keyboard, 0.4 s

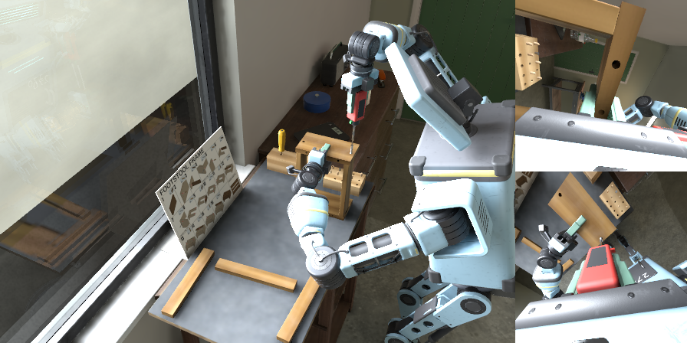R 291 765 1279, 0 100 0, 83 0 55, 42. L 210 959 1314, 45 0 90, 0 -100 0, 18. Base. Camera 2078, -2 62 78, 100 4 0

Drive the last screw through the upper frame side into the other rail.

R> f17 x10 L> x18
